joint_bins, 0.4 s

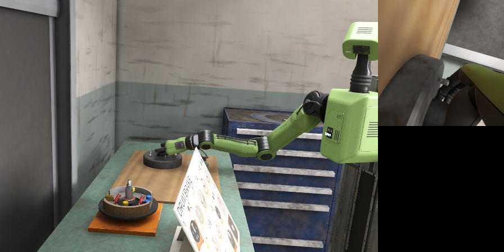R joints 15 41 87 -39 -35, 610 -539 886, 37 -85 -38, 92 40 0, 43, tips 15 10 124, 23 67 125, 6 68 125, -10 43 56. Torso joints 635. Base. Camera 972 1011 1380, -29 -93 -22, -96 28 6

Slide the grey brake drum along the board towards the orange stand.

128 130 132 124 129 74 128 128 128 128 128 128 128 128 128 128 128 128 128 128 128 128
